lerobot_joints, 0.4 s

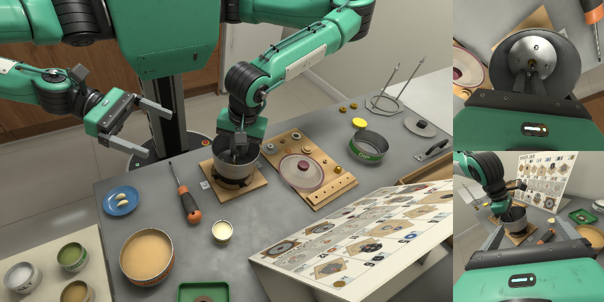R joints 127 72 -136 139 2 -13 -90, 507 -168 183, 63 73 -26, 76 -65 0, 110. L joints 100 21 -101 101 98 -82 -146, 543 23 63, 0 0 -100, -70 -72 0, 16. Torso joints 541. Base. Camera 906 -230 550, -58 35 -74, 46 89 6
{"right_j1.pos": 127.4, "right_j2.pos": 71.9, "right_j3.pos": -136.0, "right_j4.pos": 138.6, "right_j5.pos": 2.4, "right_j6.pos": -12.7, "right_j7.pos": -89.5, "right_grip.pos": 100, "left_j1.pos": 100.4, "left_j2.pos": 21.4, "left_j3.pos": -100.7, "left_j4.pos": 101.0, "left_j5.pos": 98.0, "left_j6.pos": -81.5, "left_j7.pos": -146.3, "left_grip.pos": 14, "t1.pos": 541.1, "forward.pos": 0.0, "left.pos": 0.0, "turn_left.pos": 0.0}

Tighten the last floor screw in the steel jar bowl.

{"right_j1.pos": 127.4, "right_j2.pos": 71.9, "right_j3.pos": -136.0, "right_j4.pos": 138.6, "right_j5.pos": 2.4, "right_j6.pos": -12.7, "right_j7.pos": -89.5, "right_grip.pos": 100, "left_j1.pos": 100.4, "left_j2.pos": 21.4, "left_j3.pos": -100.7, "left_j4.pos": 100.9, "left_j5.pos": 98.1, "left_j6.pos": -81.6, "left_j7.pos": -146.3, "left_grip.pos": 13, "t1.pos": 541.1, "forward.pos": 0.0, "left.pos": 0.0, "turn_left.pos": 0.0}
